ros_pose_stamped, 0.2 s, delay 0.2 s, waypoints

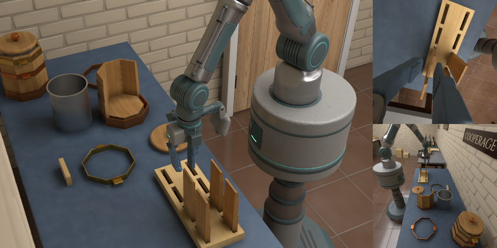R 433 271 231, 0 -1 -100, -96 -28 0, 27. Base. Camera 607 1327 1247, -12 -77 -63, -99 16 -1
pose: {position: {x: 0.4332, y: 0.2711, z: 0.2307}, orientation: {x: 0.799, y: -0.602, z: 0.002, w: 0.003}}
gripper: {position: 0.0273}
base: {forward: 0.0000, left: 0.0000, turn_left: 0.000}

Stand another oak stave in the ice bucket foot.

pose: {position: {x: 0.4287, y: 0.2830, z: 0.2259}, orientation: {x: 0.799, y: -0.601, z: -0.001, w: 0.001}}
base: {forward: 0.0000, left: -0.0001, turn_left: 0.000}
